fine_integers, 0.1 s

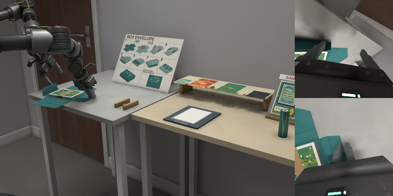R 628 -15 16, 38 22 -90, 56 -83 3, 15. L 497 261 64, 47 12 -88, 59 69 41, 110. Base. Camera 220 -1683 576, 37 87 -33, 91 -41 -3
62751,-1541,1630,-28290,-8864,-6696,1450,49660,26082,6406,10162,25089,4164,10996,0,0,0

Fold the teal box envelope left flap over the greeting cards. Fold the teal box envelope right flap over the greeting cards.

62776,-1639,733,-28354,-8915,-6559,1480,49941,26046,6224,10075,25033,4094,10996,-11,0,-2
